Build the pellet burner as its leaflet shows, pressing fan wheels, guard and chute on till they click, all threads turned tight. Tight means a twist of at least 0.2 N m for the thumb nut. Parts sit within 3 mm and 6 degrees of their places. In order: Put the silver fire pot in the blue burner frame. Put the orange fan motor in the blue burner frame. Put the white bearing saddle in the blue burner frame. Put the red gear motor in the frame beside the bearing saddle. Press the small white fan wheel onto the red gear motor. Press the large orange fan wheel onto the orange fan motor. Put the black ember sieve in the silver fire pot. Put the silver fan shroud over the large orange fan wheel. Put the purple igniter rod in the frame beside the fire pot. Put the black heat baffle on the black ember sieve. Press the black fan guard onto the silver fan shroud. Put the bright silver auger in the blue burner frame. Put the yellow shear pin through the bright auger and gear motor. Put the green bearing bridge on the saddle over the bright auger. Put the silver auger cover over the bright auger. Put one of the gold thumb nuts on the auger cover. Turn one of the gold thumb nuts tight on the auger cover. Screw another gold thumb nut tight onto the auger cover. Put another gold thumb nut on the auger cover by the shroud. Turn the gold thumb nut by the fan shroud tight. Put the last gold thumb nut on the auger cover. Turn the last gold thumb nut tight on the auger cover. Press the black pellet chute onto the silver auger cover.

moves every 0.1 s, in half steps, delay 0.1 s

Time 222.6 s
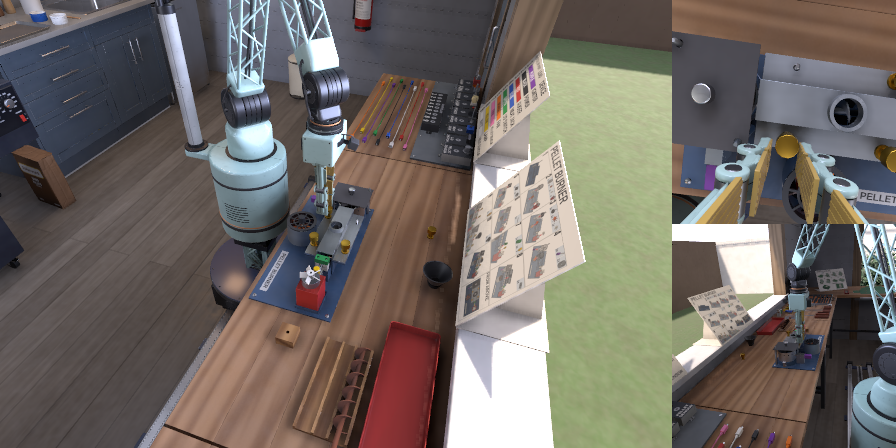C541 R495676473501600499471500404030e452502539

R546500478
R552500487
R528500505
R489500519
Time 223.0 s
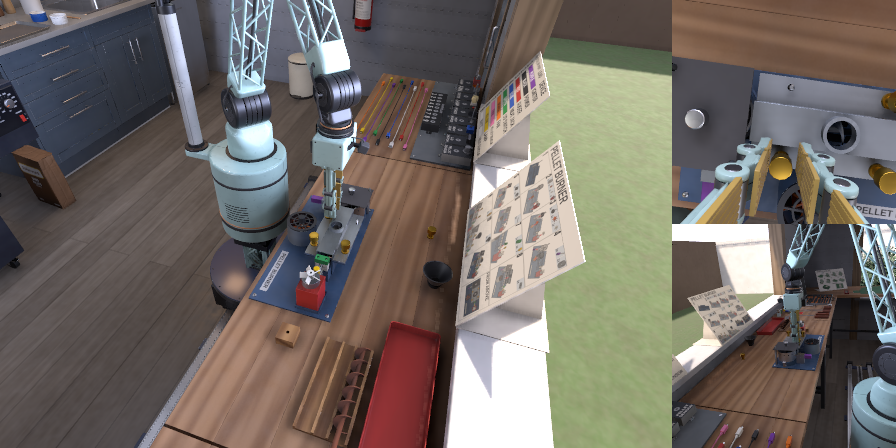C541 R502676470499600500471500404030e455504536

R454500522
R448500513
R471498497
R511500483
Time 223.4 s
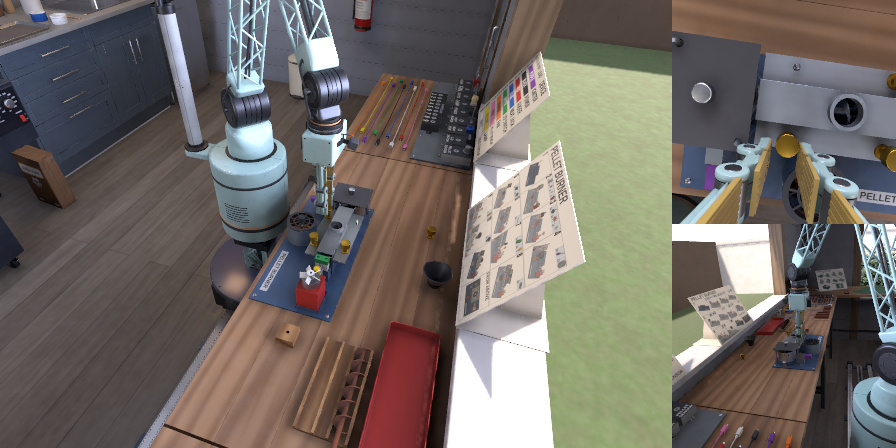C541 R495676473501600499471499404030e452502539

R546500478
R551500489
R529500503
R488500518
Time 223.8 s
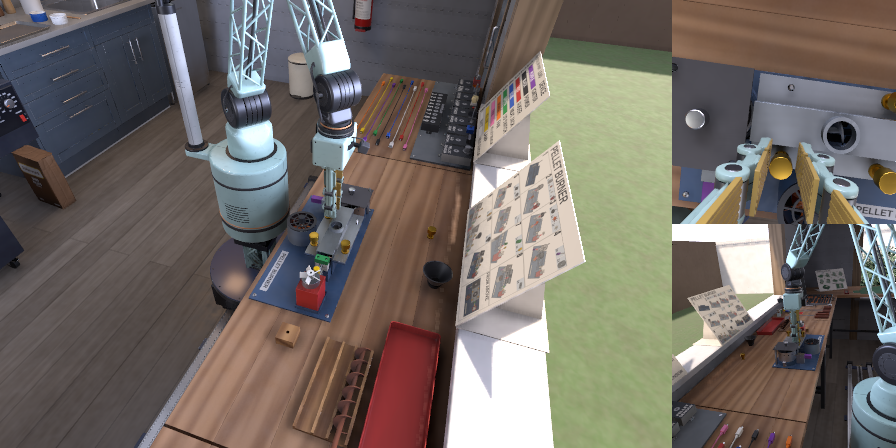C541 R502675471499600501471500404030e455504536

R454500522
R448500513
R471502497
R510502485
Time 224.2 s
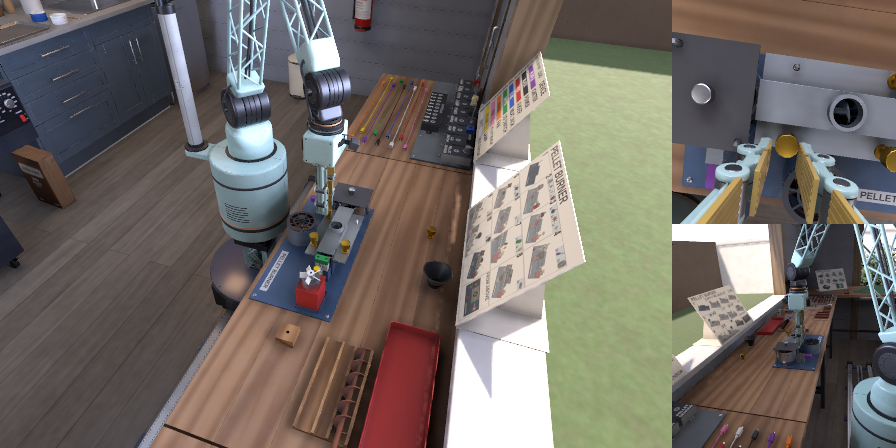C541 R495675473500600500471500404030e452502538

R545500480
R552500487
R531500504
R490500518
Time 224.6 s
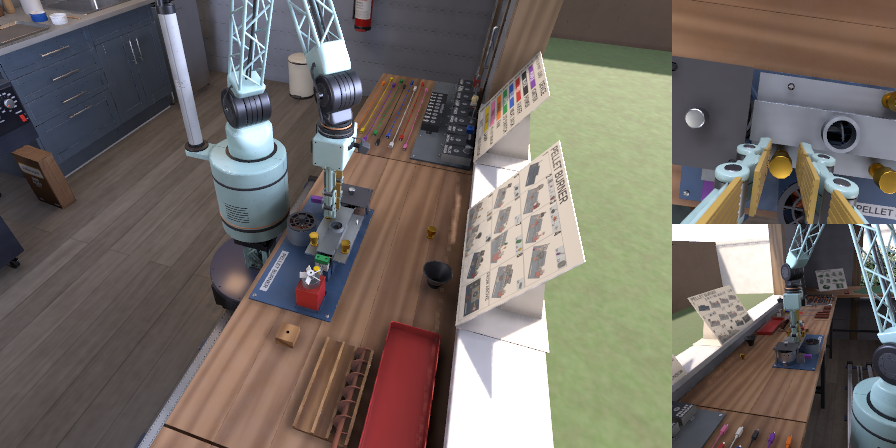C541 R502676470499600501471501404030e456504535

R454500522
R447500515
R468500498
R500500490
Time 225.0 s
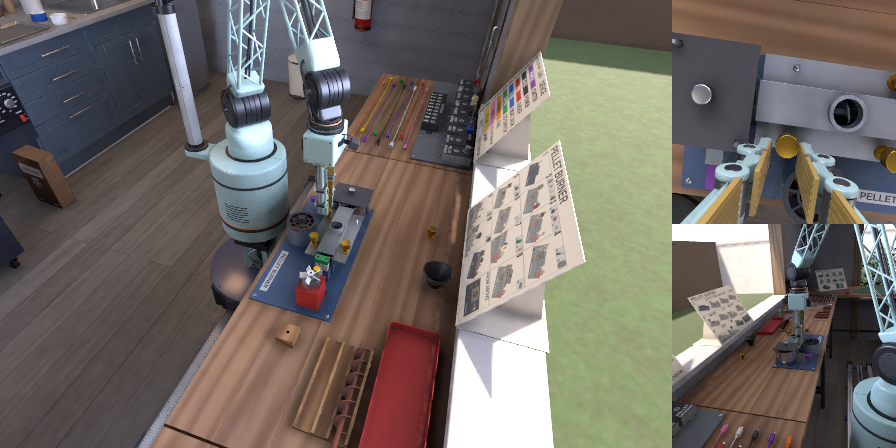C541 R495675473501600500471500404030e452502538

R523500494
R528500497
hold
hold
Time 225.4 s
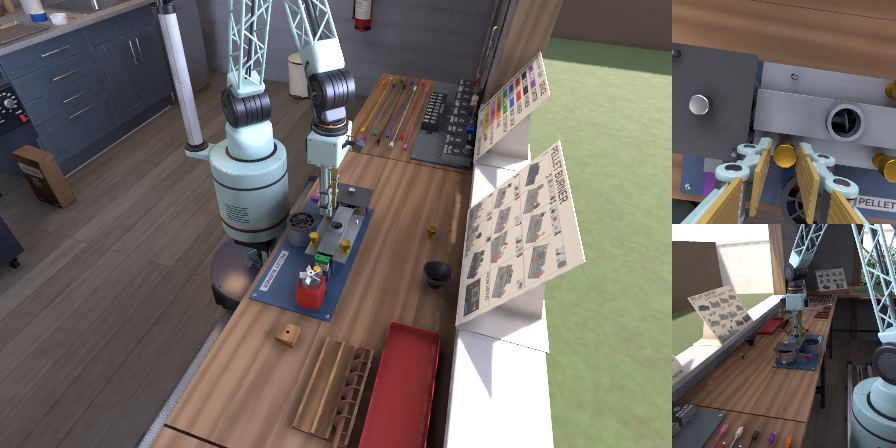C541 R499676472500600500471500404030e454503537

hold
R500500500500500500471
hold
hold
